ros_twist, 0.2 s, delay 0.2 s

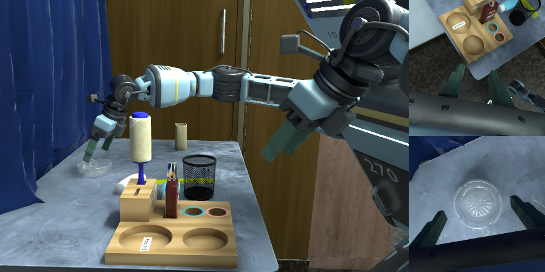R 733 -492 67, 38 -19 -91, -43 -90 1, 110. L 455 106 227, 30 -51 -80, -86 -51 0, 42. Base. Camera 712 589 373, -26 -94 -24, -96 27 3

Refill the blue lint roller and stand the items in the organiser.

right_twist: {linear: {x: 0.011, y: -0.006, z: -0.048}, angular: {x: 0.00, y: 0.00, z: 0.00}}
right_gripper: {position: 0.110}
left_twist: {linear: {x: 0.000, y: 0.000, z: 0.000}, angular: {x: 0.00, y: 0.00, z: 0.00}}
left_gripper: {position: 0.042}
cmd_vel: {linear: {x: 0.000, y: 0.000}, angular: {z: 0.00}}
